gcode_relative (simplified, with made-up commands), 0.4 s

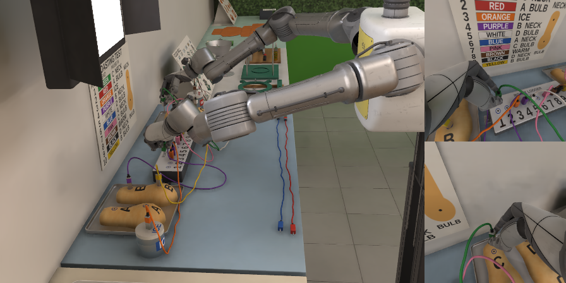R 812 -516 133, 37 44 -82, 77 -64 0, 2, tips 17 38 134, 17 64 135, 7 49 67, -11 46 60. L 728 -91 129, 0 -57 -82, -100 0 0, 2, tips 16 -36 135, 18 -61 136, 7 -49 68, -12 -47 60. Base. Camera 355 1358 801, 13 -90 -41, -99 -12 -5

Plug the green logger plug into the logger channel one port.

T1 G91 G1 X0.0 Y0.0 Z0.0 A0.0 B0.0 C0.0 S0.0
T1 M100 (thumb) 1.0 -0.3 0.0
T2 G91 G1 X0.0 Y0.0 Z0.0 A0.0 B0.0 C0.0 S0.0
